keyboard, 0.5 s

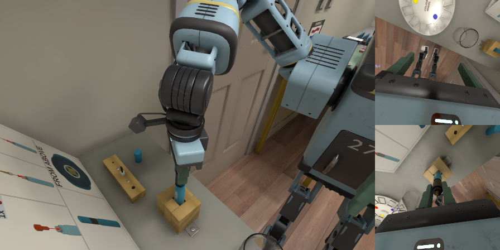R 13 375 302, 0 100 0, -24 0 97, 23. L 304 257 128, 0 100 0, -80 0 60, 110. Base. Camera 547, 5 62 78, 100 -7 0

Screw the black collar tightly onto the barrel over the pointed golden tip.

R> f1 e54 x1
